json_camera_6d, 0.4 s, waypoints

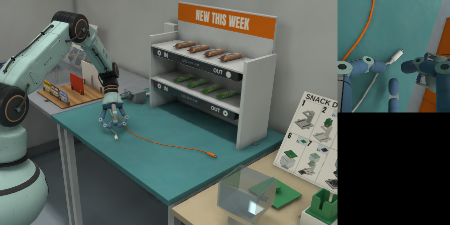R -226 62 1548, 14 96 -25, -74 -6 -66, 28, tips 0 -22 132, 19 11 133, -19 11 133. Base. Camera 726, 1 -91 -41
{"arm": {"position": [-0.226, 0.062, 1.548], "rotation": [0.652, -0.280, -0.705, -0.745, -0.060, -0.665], "gripper": 0.028, "thumb": [0.000, -0.022, 0.132], "index": [0.019, 0.011, 0.133], "middle": [-0.019, 0.011, 0.133]}, "base": [0.000, 0.000, 0.000]}

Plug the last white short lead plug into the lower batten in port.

{"arm": {"position": [-0.220, 0.096, 1.538], "rotation": [0.654, -0.281, -0.703, -0.741, -0.049, -0.670], "gripper": 0.028, "thumb": [0.000, -0.022, 0.132], "index": [0.019, 0.011, 0.133], "middle": [-0.019, 0.011, 0.133]}, "base": [0.000, 0.000, 0.000]}
